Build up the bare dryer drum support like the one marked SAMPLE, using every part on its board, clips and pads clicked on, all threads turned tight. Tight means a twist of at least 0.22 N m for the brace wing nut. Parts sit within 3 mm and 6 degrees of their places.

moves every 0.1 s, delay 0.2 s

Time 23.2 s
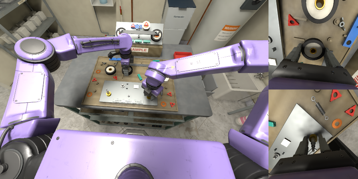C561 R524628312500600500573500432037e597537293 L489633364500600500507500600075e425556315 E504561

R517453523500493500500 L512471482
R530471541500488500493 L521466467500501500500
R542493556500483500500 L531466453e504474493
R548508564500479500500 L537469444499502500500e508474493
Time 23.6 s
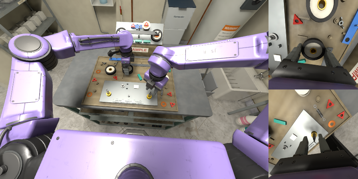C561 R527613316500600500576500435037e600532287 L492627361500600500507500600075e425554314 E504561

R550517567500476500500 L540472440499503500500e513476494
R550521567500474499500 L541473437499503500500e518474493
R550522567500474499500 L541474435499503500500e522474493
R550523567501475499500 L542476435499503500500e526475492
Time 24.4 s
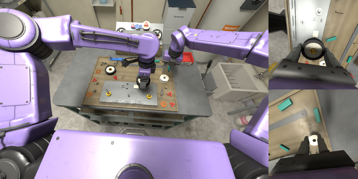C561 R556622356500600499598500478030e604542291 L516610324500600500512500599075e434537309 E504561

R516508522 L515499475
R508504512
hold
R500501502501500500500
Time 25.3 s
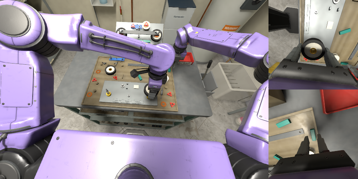C561 R564626368500600500599500487030e600548296 L524609312500600500514500599075e442533307 E504561

hold
R500505500 L500504501
R500511500 L500509501
R501516500 L500513501
R500517500 L500514500
R500513500 L500516500
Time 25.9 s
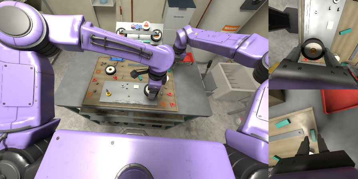C561 R564628368500600500599500487030e600548296 L524611312500600500514500599075e443534308 E504561

R500509500 L500520500e502511506
L499525500e503514507
R500502500500500500470 L499529500e504516508
L500526500
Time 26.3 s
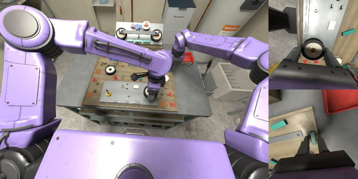C561 R564632368500600500599500487030e600550297 L524617312500600500514500599075e444536309 E504561

L500521499
L500513500
hold
hold
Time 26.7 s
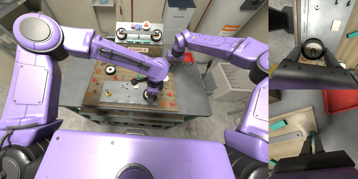C561 R564632368500600500599500487015e600551297 L524625312500600500514500599075e445540311 E504561

L500501500500500500510
hold
hold
hold
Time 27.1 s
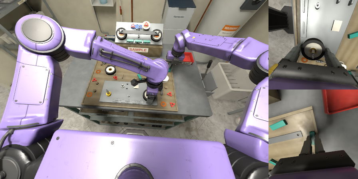C561 R564632368500600500599500487015e600551297 L524626312500600500514500599085e445541311 E504561

L500498500
L500490500
R500498500 L499478501
R499491499 L497463504500499500500e489484492
R495482496500499500500 L491453510500498500500e483482491
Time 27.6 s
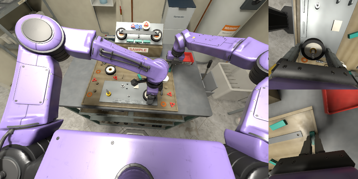C561 R564632368500600500599500487015e600551297 L524625312500600500514500599085e445540311 E504561

R484476485500494500500 L479459525499494500500e473487493
R470475474500487500500 L465474541499490499460e464496496
R458479463500478500500 L455491553498486499460e460505499
R450483457499471500500 L450502559498483499460e460510500
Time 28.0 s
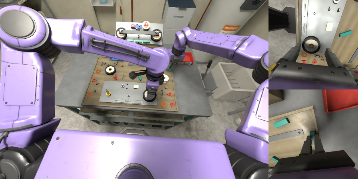C561 R563628367500600500599500489015e600548296 L521613315501600500511500599085e440535309 E504561

R446486453499465500500 L449507561498481499476e464513500
R445487451499461500500 L449510561499479499500e468514500
R445488449499457500500 L449510561499477499500e472515500
R445488449499455500500 L449510561499476499500e476515500
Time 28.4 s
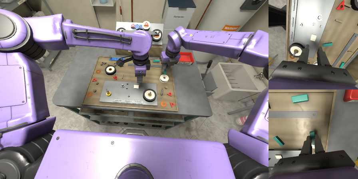C561 R549622354500600500599500516015e601542293 L507611332502600498495502600028e428538308 E504561

R444488449499454500500 L448511561499476498500
R444489450499453500500 L448512562499476498500
R444492450500454500500 L449511562499477498500
R444495449500455501500 L449511562499478498500
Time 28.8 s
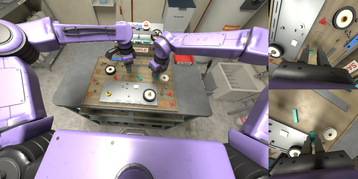C561 R532618339501600500580499559015e597537293 L491614352505600497470504595028e420542308 E504561

R444499449499458501500 L449510562500479499500e499520507
R444503449499461501500 L450511561500481499500
R446508452499466500500 L452510557500484499500
R450511456500472500500 L457510552501487499500
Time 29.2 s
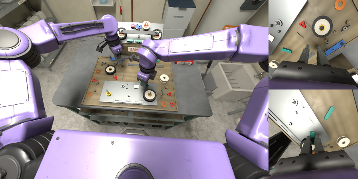C561 R514616323501600501543499590015e589534295 L475618371508600497448507585028e417548310 E504561

R459511464500481501500 L466507542501491499500
R469509472499489501500 L474505532
R482505482499495501500 L486503519
L494501510
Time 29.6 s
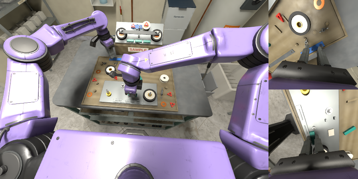C561 R498619309501600501511499599015e576535299 L461621388510600497435508576028e422555313 E504561

R497501496
hold
hold
L500500500
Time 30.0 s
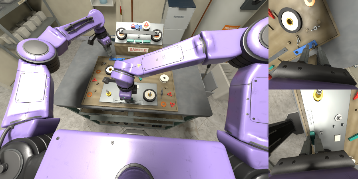C561 R494620304500600500507500600015e572535300 L457622393510599498434508574028e424558315 E504561

hold
R500500500
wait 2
R499507500 L501509500
R499514501499500501500 L502518500
R499518501 L502525500500500501500
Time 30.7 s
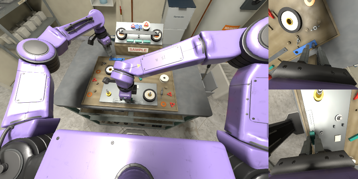C561 R494620304500600500507500600015e572536300 L457622393510600499434508575028e424558315 E504561

R500517501 L502526500
R500512500 L502521500
L502513499
L501506499
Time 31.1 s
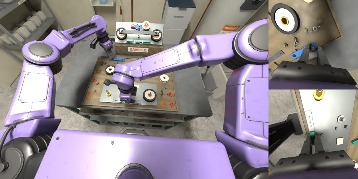C561 R493625305500600499507501600015e571538302 L457628393509600498434507574028e425560315 E504561

hold
hold
hold
hold
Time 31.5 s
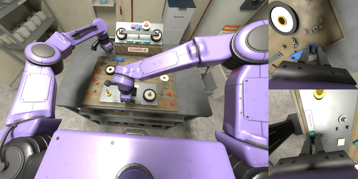C561 R493627305499600499507501600015e571539302 L458631393509600499434507575028e425562316 E504561

R500499500500500500510 L500500500500500500472
hold
hold
hold
R500501500
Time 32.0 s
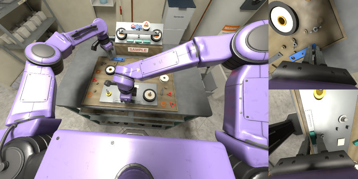C561 R493627305499600499507501600025e571539302 L457631393509600498434507575013e425562316 E504561

R500503500501500499500
R501505500
R501505500
hold
hold
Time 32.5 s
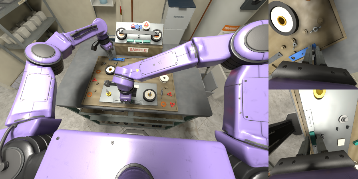C561 R493627305500600500507500600025e570539302 L457631393509600498434507575013e425562316 E504561

hold
R500500500500500500475
hold
hold
